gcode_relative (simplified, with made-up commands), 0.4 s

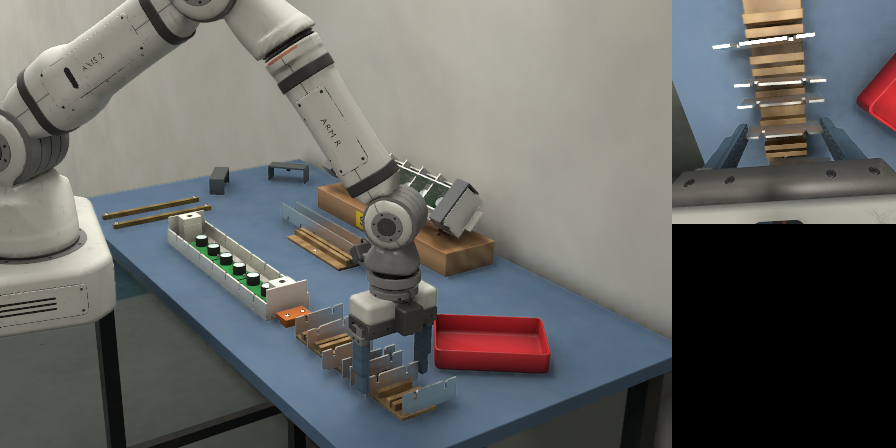R 492 -366 33, 1 -1 -100, 98 21 0, 86. Base. Camera 35 -1371 670, 33 87 -36, 94 -35 0

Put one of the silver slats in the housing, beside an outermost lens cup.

G91 G1 X-0.6 Y0.0 Z15.9 A0.0 B0.0 C0.0 S75.6
